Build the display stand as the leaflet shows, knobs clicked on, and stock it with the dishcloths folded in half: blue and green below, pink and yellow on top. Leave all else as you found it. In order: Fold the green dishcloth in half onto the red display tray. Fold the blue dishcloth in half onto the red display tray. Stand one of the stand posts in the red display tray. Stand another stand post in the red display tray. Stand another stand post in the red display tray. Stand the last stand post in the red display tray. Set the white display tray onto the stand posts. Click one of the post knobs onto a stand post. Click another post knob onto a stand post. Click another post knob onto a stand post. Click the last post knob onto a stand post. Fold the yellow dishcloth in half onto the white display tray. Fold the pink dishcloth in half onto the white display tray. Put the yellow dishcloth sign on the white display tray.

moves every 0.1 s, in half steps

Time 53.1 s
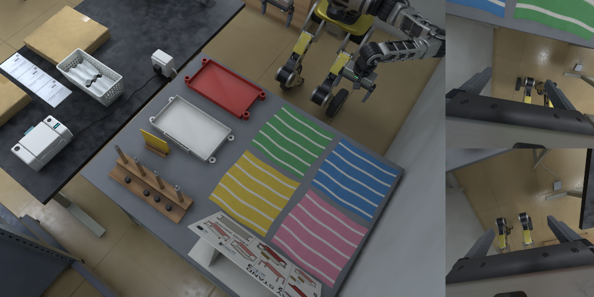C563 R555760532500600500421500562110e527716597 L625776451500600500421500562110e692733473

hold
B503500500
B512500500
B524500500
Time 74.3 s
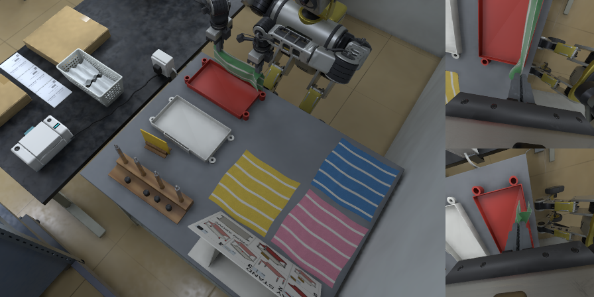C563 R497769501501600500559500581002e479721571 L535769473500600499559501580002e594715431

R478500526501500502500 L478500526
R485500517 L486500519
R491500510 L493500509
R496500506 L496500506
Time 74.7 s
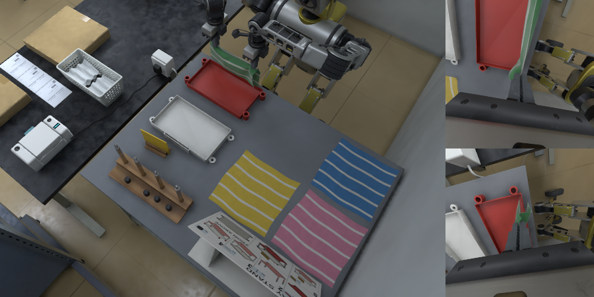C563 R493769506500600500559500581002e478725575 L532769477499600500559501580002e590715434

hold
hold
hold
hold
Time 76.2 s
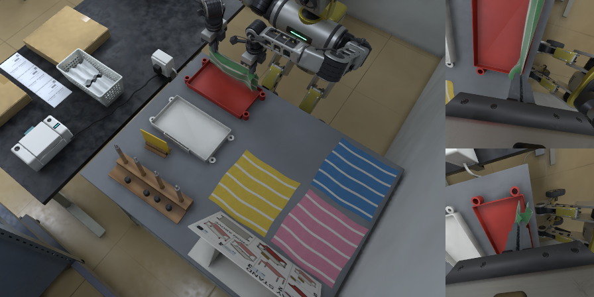C563 R492776504500600500559500580002e477727575 L530776476500600500559500581002e588717434

R491522489502500499500 L494524490502500499500
R488520488 L490520487
R487518484502500499500 L489518483503500497500
R486516482504500498500e498490479 L486516482
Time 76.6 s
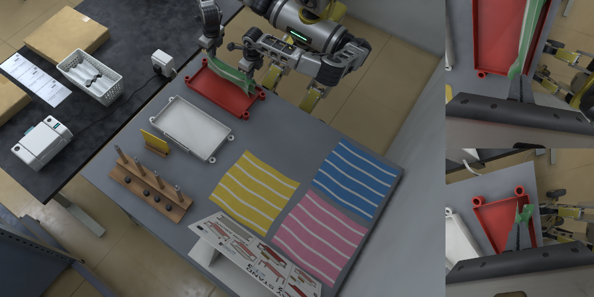C563 R489781501501600502559498580002e476727572 L528781473502600502559497581002e587721432

R488514481504500498500 L486516482504500498500
R489516483503500497500 L489516483506500498500
R487518484505500496500e490512476 L489518483505500496500
R487518484505500496500e490512476 L489518483505500496500
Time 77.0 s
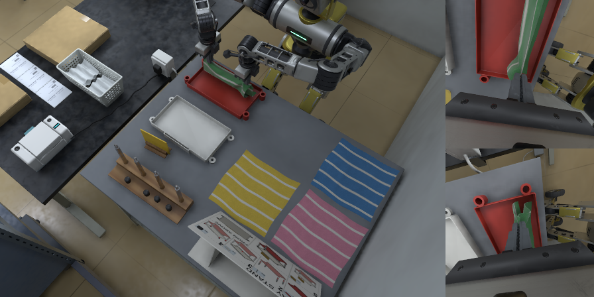C563 R487784497504600506559493580002e475727566 L525784469504600506559493581002e586725431

R487518484505500496500e494504474 L489518483505500496500
R489518483507500497500 L489518483505500496500
R489520483507500497500 L487520484505500496500
R487520484505500496500 L489520483507500495500
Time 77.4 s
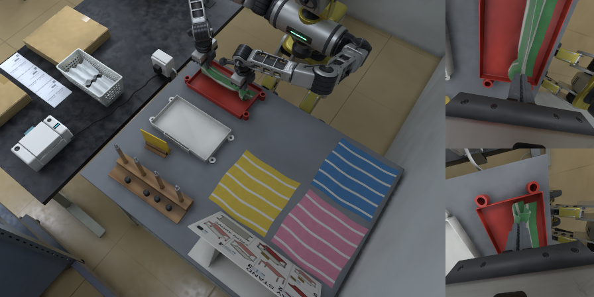C563 R484789493507599511559487580002e474727560 L522789465508599510558487580002e584729430

R487518484505500496500 L489518483507500495500
R489518483505500496500 L489520483505500496500
R489520485505500496500 L489520483505500496500
R488520486507500495500 L489518485507500495500
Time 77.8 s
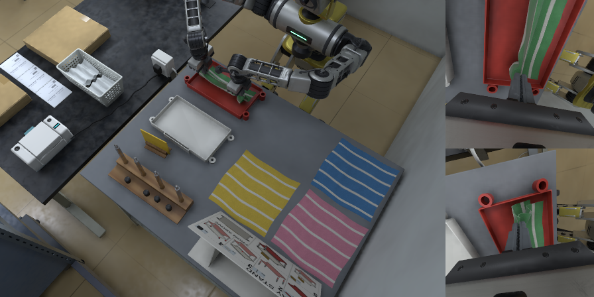C563 R481793490511598515558482579002e473729554 L520793461511598515558481579002e582734430

R488518488507500497500 L490518487507500495500e491514504
R490518487507500497500 L490520487507500495500e489516505
R490520487507500495500 L490520487507500495500e489518505
R490520487507500495500 L489520485507500495500
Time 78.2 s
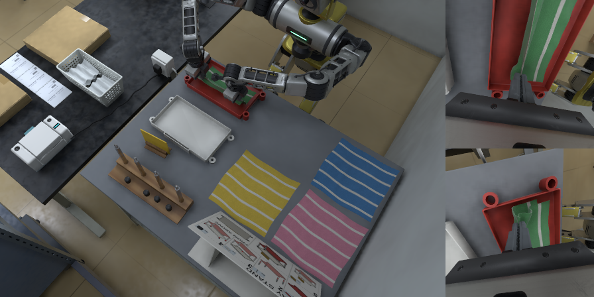C563 R479797487514597519558476578002e472730547 L518797459515597520557475578002e579738431

R490518487507500495500 L490518487507500495500
R491518489507498495500 L491518489507500495500
R491518489507500495500 L493518488507500495500
R491516489506500498500 L493516488505500496500
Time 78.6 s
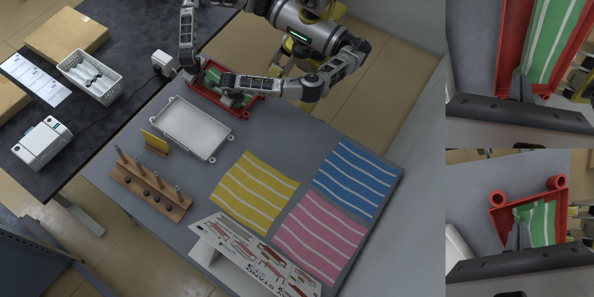C563 R477801484518595525556469577002e472732541 L515801456519595526556468577002e577743432

R494514490504500498500 L494514490504500498500
R494510492504500498500 L494512492502500499500
R495508493 L495508493501500497500
R496506495502500499500 L496506495501500497500
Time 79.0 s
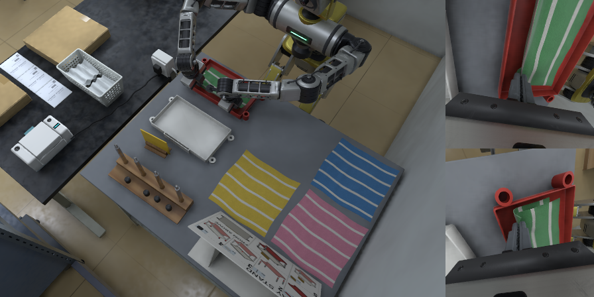C563 R476803482519594527556467576002e473734537 L514803454520594527555466576002e575746433

R497504499
L499502498
hold
hold
R501498502 L503498501
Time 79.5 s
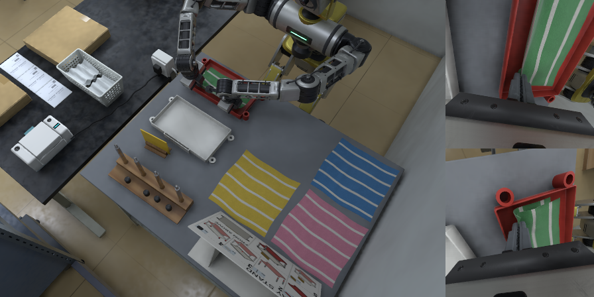C563 R476804482519594528556466576002e473734537 L514804454521594527555466576002e574746434

R502492504498500501500 L504492505498500501500
R506484508496500502500 L506484508497500503500
R507476512495500504500 L509476511495500504500
R511470515493500505500 L511470515493500505500
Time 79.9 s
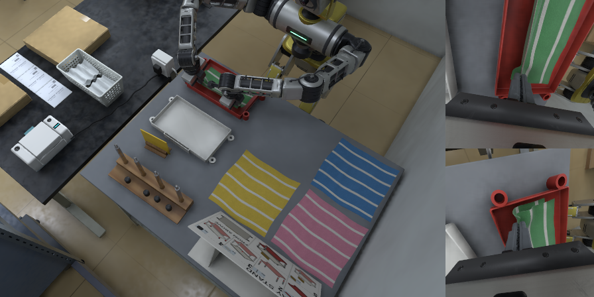C563 R477799484518595524557470577002e472733540 L515800456518595525556469577002e576743432

R511466517492500506500e502478536 L514466518492500506500
R512464519492500506500e503480538 L514464518492500506500
R514464518493500505500e504484535 L514464518492500508500
R512466519493500505500e504486535 L515466520493500505500e516464498
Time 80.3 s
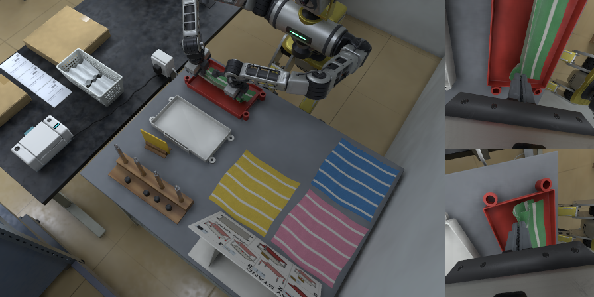C563 R480792488513597518558477579002e473728549 L519792460513597518558478579002e580737430

R515466520493500505500 L515464520493500505500
R516466524493500505500 L515464522493500505500
R516466524493500505500 L518466523493500505500
R516464524493500505500 L518466523493500505500
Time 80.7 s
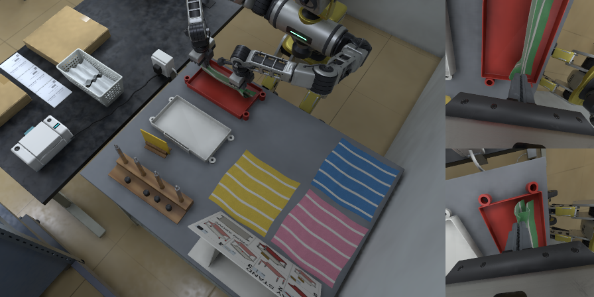C563 R484784493509599513558484580002e474726557 L522784465509599513558484580002e584729430

R517464525493500505500 L518466523493500505500
R517466525493500505500 L517464525493500503500
R517466525495500504500 L517466525493500503500
R519468525495500504500 L519468525495502504500e513468510
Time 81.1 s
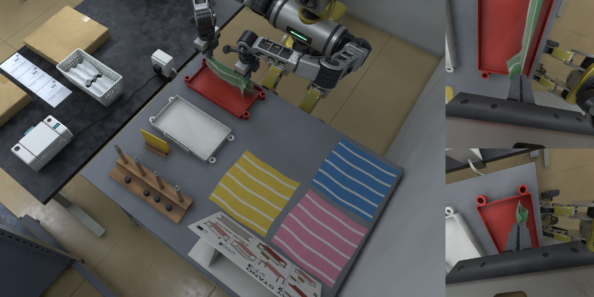C563 R487776499506600508559491580002e475726565 L526776471505600508559491580002e586723432

R519470525495500504500 L519470525495500504500
R517476525495500504500 L520474527495500504500
R518482527495500504500e509500531 L520480527494500502500
R520488528497500503500 L520488528494500502500
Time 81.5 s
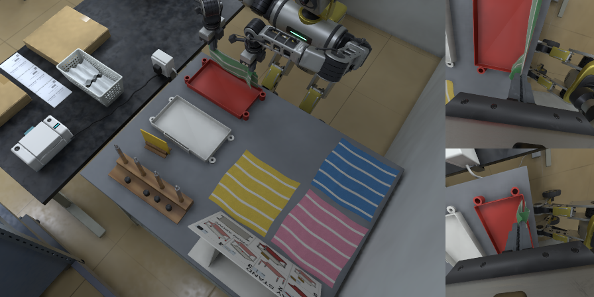C563 R492771505502600503559496581002e477726572 L530771476502600503559496581002e589717434

R523492529496500502500 L523492529
R523496529496500502500 L522496528498500501500
R520498528 L520498528497500503500
R517502525499500503500 L520502527
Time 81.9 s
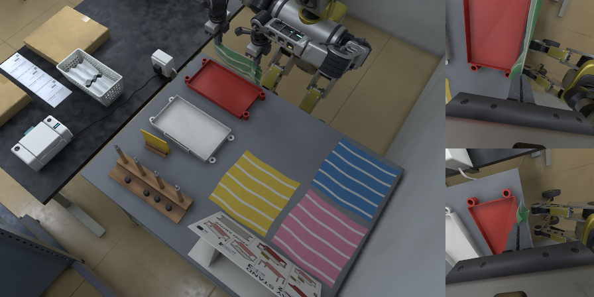C563 R497770511501600501559499581002e478729578 L535770483500600501559499581002e590714435

R515508520 L515508520498500501500
R511514515498500501500 L510516513
R506520508 L506520508e499498503
R501526502 L502526504
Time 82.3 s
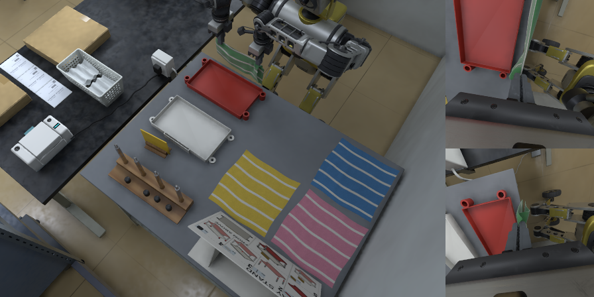C563 R499774514500600500559500581002e478733581 L537774486500600500559500581002e590714436

R499528498 L499528498
R496528495502500499500 L495528493
R492526492 L494526490
R490524487502500499500 L493524488502500499500
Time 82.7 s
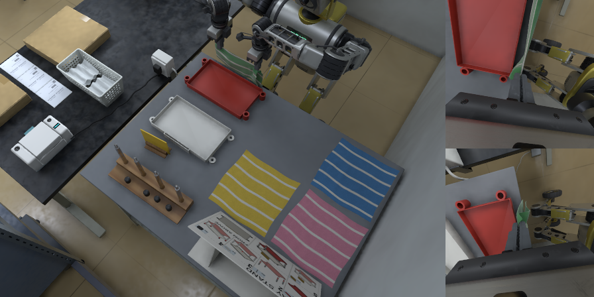C563 R497780512501600501559499581002e477735581 L536780484500600501559499581002e588716435

R489522485504500498500 L490522487504500498500
R489522483e496490486 L489522483503500497500
R487522484502500499500 L488522481
R487520484501500497500 L489520483502500499500
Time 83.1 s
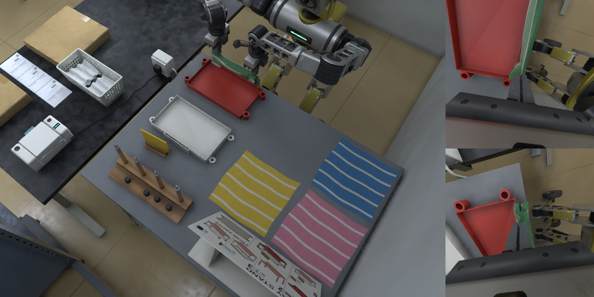C563 R495785509502600503559496581002e476733577 L533785481502600503559497580002e587720433

R487520484501500497500 L489520483504500498500
R489522485504500498500 L489522483
R489522483 L489522483501500497500
R487520484502500499500 L487520484
